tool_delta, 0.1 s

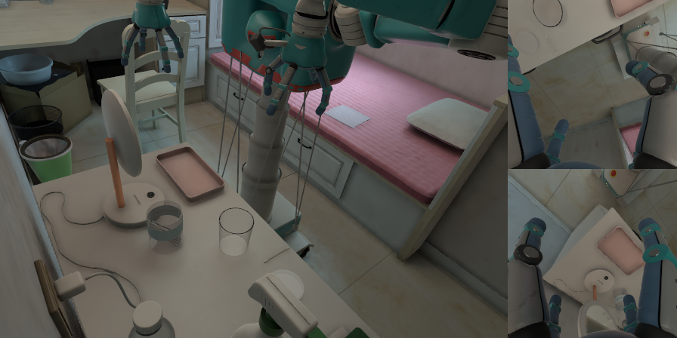R -213 305 801, 0 100 0, 61 0 -79, 126, tips 0 -73 123, 72 0 123, 0 72 123, -72 0 123. L 112 273 583, 0 100 1, -85 0 53, 99, tips 0 57 124, 97 0 108, 0 -55 124, -97 0 108. Camera 574, 7 61 79, 99 -12 0

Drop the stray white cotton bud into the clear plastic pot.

R500500500 L513490518500501463486t500495500i499500501m500511500r501500501
